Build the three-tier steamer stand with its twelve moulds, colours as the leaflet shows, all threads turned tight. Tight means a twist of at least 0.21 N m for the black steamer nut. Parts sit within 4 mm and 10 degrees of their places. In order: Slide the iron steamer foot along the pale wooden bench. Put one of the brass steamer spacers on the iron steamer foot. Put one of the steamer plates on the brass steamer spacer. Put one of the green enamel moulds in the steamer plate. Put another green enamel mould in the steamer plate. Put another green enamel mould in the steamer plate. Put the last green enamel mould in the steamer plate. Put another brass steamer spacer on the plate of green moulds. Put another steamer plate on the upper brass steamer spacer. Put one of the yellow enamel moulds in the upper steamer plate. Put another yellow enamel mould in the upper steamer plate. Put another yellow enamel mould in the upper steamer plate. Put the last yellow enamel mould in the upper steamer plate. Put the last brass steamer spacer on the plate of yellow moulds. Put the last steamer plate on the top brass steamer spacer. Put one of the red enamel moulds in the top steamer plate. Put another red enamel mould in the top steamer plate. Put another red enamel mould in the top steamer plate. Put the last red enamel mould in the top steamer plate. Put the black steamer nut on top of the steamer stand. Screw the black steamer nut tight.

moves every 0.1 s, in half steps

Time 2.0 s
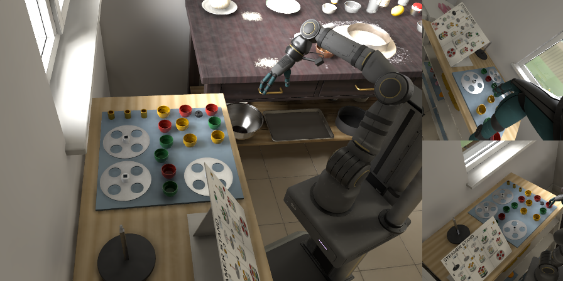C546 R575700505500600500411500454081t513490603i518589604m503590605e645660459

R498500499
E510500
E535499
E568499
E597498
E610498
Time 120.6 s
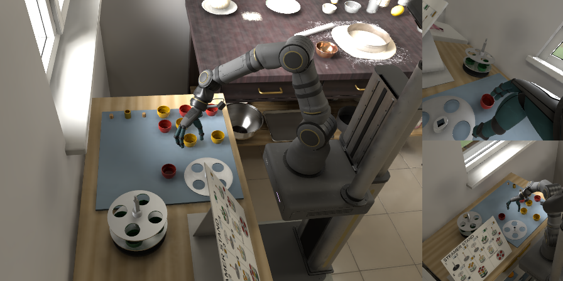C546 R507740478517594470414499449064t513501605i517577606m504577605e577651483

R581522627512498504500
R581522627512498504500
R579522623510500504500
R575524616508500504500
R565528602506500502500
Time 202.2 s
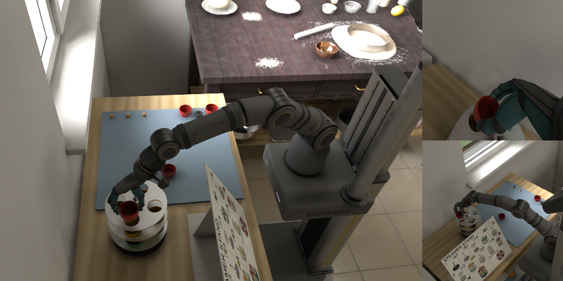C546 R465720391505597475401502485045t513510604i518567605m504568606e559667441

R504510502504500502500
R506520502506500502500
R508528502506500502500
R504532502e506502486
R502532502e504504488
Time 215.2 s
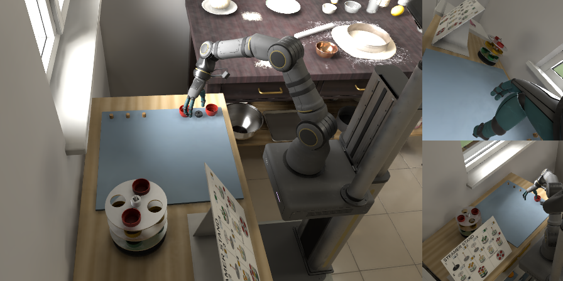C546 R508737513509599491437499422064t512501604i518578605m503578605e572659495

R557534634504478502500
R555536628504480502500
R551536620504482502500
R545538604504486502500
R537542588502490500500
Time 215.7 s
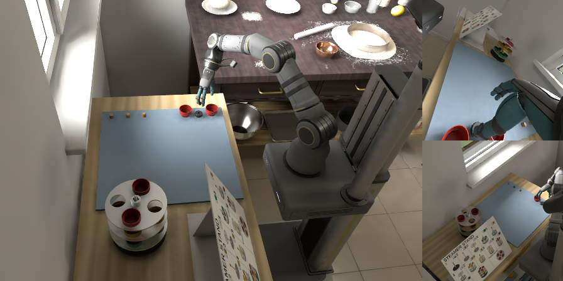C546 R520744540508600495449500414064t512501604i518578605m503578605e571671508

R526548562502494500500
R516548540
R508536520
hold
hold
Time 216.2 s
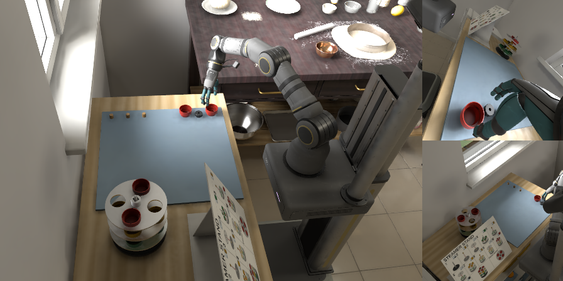C546 R523752548508600496452500412064t512501604i518578605m503578605e570680513

R500502500
hold
hold
R502516498
R504532496
R508546496
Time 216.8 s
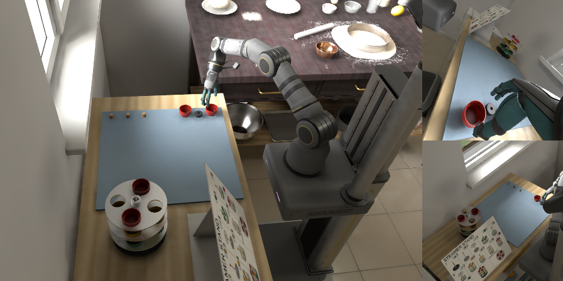C546 R524754548508600496452500412064t512501604i518578605m503578605e570680514

R508552496
R508548496
R506542496
R504528496
hold
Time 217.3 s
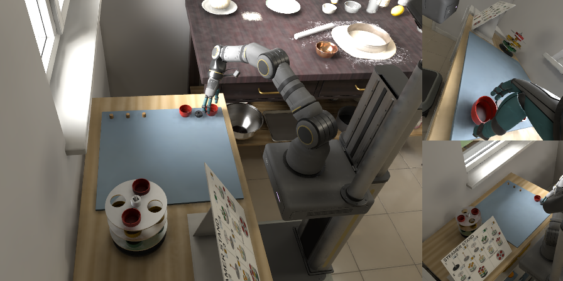C546 R525763548508600496452500412064t512501604i518578605m503578605e570683515

R500506498
hold
hold
hold
R500500500t500504500i500498500m500497500
R500502500t500509500i500492500m500491500
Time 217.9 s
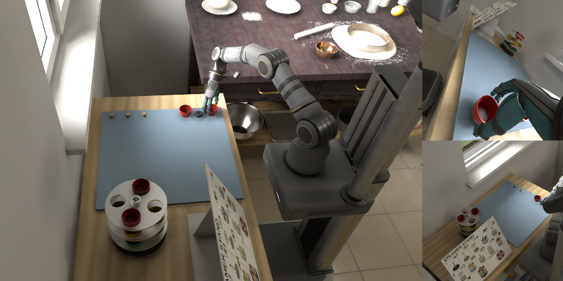C546 R525763548508600496452500412063t512502604i518578605m503577605e570683515

Rt500513500i500488500m500488500
R500504500i500488500m500489500
Rt500503500i500499500m501500500
R500504498t501508500i500498500m501500500
R500502498t501514498i499495499m500498499
R498496498
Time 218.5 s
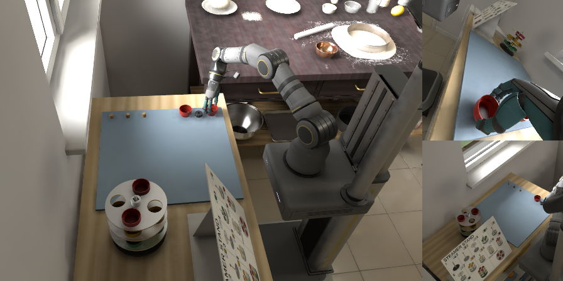C546 R525764548508600496452500413046t513511605i518569605m504569605e570683515

R498472498t501514498i499491499m500494499
R496444492i500490499m500493499
R490416472t500513498
R484402444
R473402414
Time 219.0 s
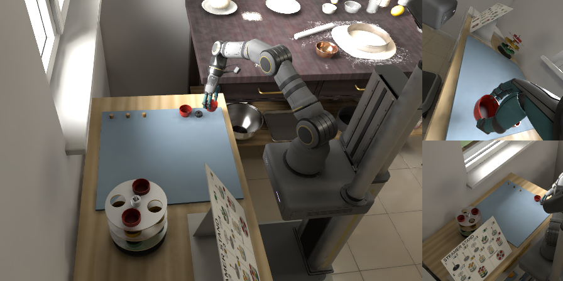C546 R524754545508600496452500412045t513511604i518569605m503569605e571676512

R467408390
R461418374
R459426366
R459432364
R459434362
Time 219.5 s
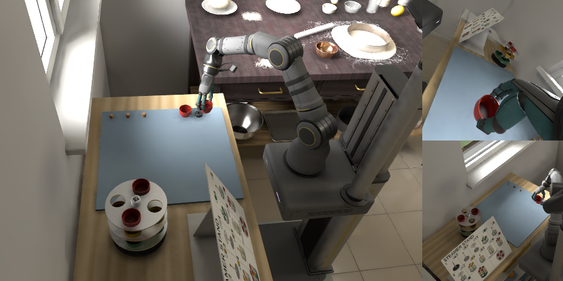C546 R517739522508600497451501413045t513511604i518569605m503569605e574660498

R459434362
R459432362
R457432362
R459434362
R457438362
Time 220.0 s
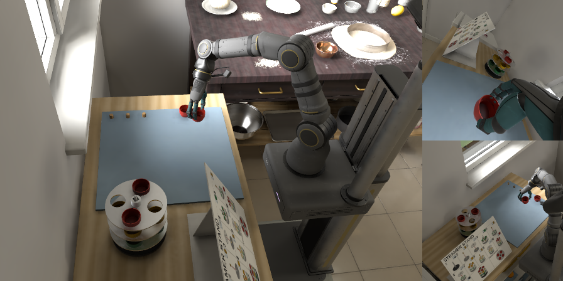C546 R509726497508600497452501413045t513511604i518569605m503569605e578652485

R457442360
R457450358
R457458354
R455472352
R455482350
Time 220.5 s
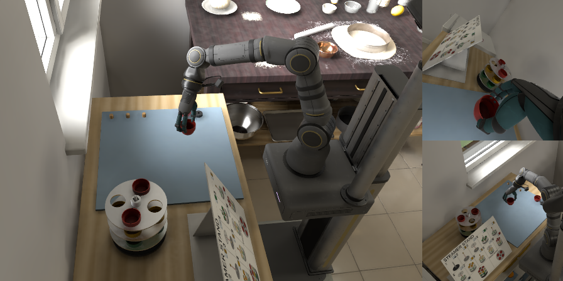C546 R501717470508600496452501412045t513511604i518569605m503569605e579649476

R455490350
R455494350
R455498350
R453500350
R453500350
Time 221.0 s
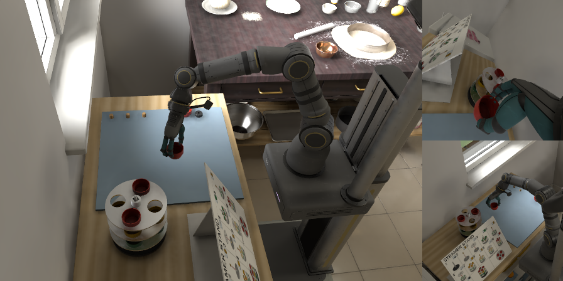C546 R492716441509600496452501412045t513511604i518569605m503569605e574651471

R455500350
R457500354
R459502362
R461506376t499514498m501494499
R467512394
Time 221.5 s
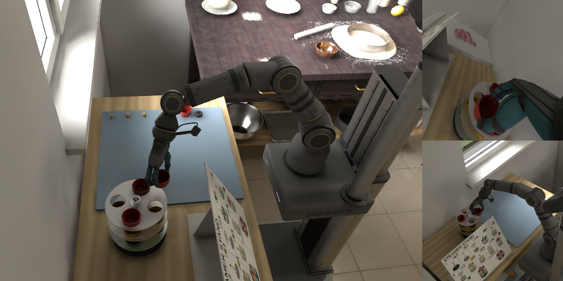C546 R484716414509600496452501412045t513511604i518569605m503569605e564657462

R475520420
R482528444
R490524468
R494516486500500500500
hold
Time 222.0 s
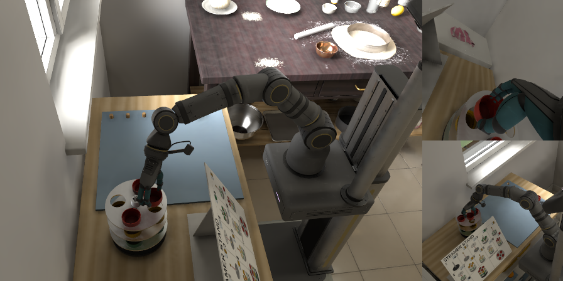C546 R480720403508600496452501412045t512511604i518569605m504569605e558662457

hold
hold
hold
Rt502514498
hold
hold
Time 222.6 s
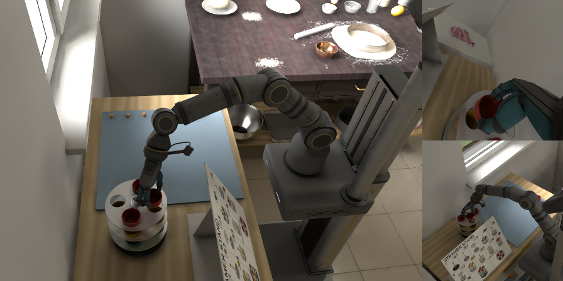C546 R480721402508600496452501412045t513511604i518569605m504569605e558663457

hold
R504508506500500502500
R508516508500500504500
R510522510
R508522506
R504524504
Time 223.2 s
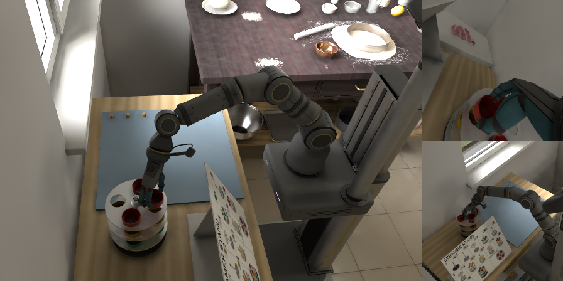C546 R481723404507600496452500412045t513511604i518569605m504569605e559661458

R500524502
R500526502
R500524502
R500522502
R500520502
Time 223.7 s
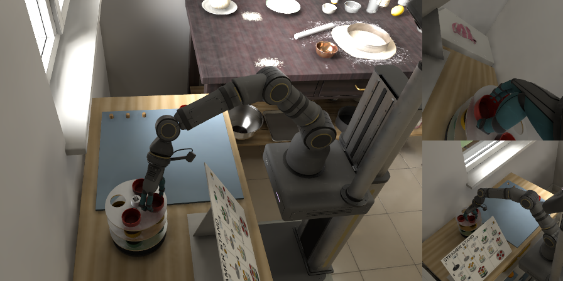C546 R481728404507600496452500412045t513511604i518569605m504569605e558662458

R500514502
hold
hold
hold
hold
R500500500t500507500i500496500m500497500
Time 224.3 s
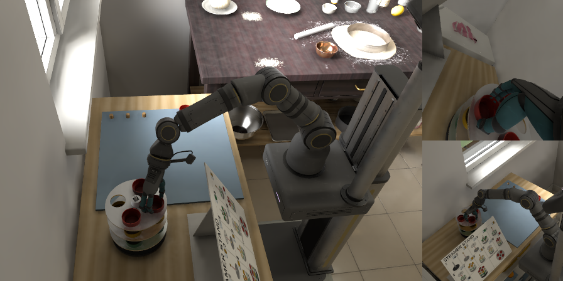C546 R481730404507600496452500412045t513511604i518569605m504569605e558663459

R500502500t499500500i500499500m500499500
R500498500t500499500i500501500m500501500
R500492502t500499500i500502500m500502500
R500474508t500499500i500503500m500503500
R502456518t500498500i500503500m500503500
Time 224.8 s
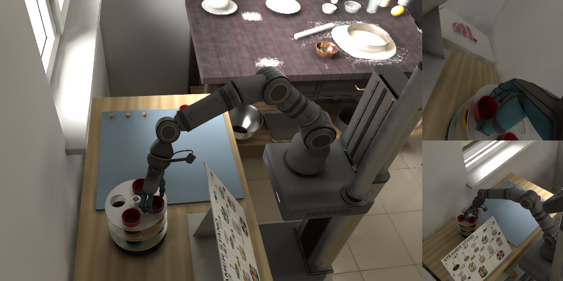C546 R481729404507600496452500412050t512509604i518572605m503571605e558662458

R506448548500500502500t500492500i500508500m500508500
R513452584502500504500i500506500m500506500
R517466616504500508500
R521480636506500510500
R523494644506500510500i499500500
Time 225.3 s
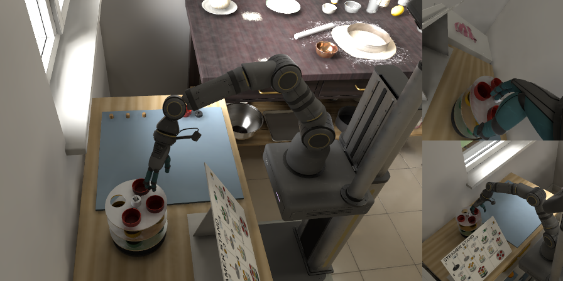C546 R483721419503600498451500413064t512501604i518578605m503578605e565656465

R525502646506500512500
R525512648508500512500
R525518648508500512500
R523524648510500514500
R523530646510500514500
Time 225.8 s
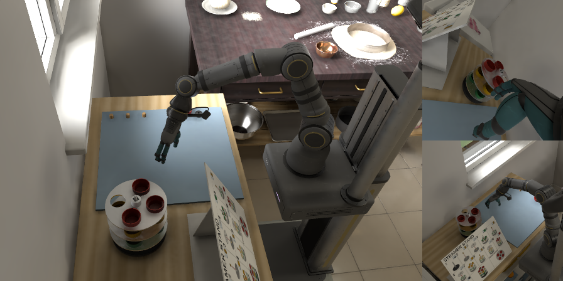C546 R488724449494600503451499413064t512501604i517578605m503578605e574651472

R523532644510500516500
R525536644510500516500
R523536644510500516500
R523538644510500516500e508502528
R523538644510500516500
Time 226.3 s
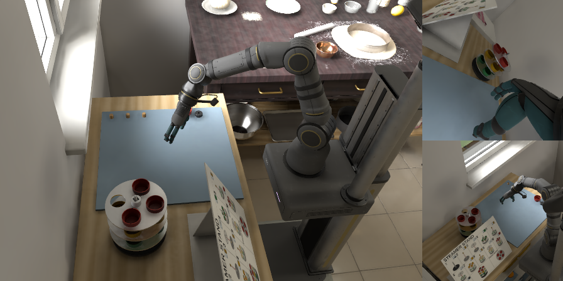C546 R492731477483598509452500412064t512501604i517578605m503578605e578650478

R523538644510500516500
R523536644510500516500
R525536644510500516500
R523538644510500516500
R523538644510500514500
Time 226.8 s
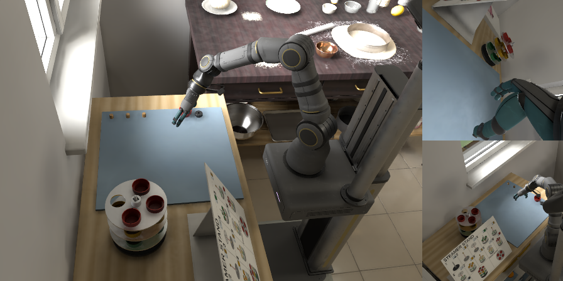C546 R497738504472595515452500412064t512501604i517578605m503578605e578652486

R523538644508500514500
R523536644508500512500
R521538638506500512500
R519538628506500510500
R517540612506502508500
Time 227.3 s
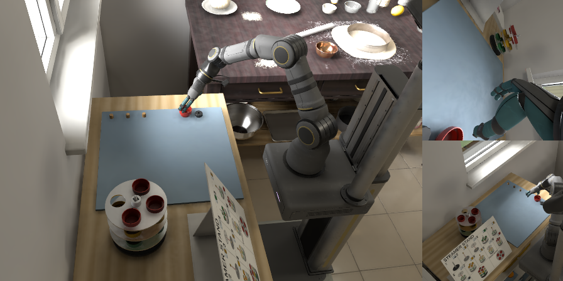C546 R500744528466592518452500412064t512501604i517578605m503578605e576660499

R513542594
R508546568504500504500
R502548544502500502500
R500536524
R498522510
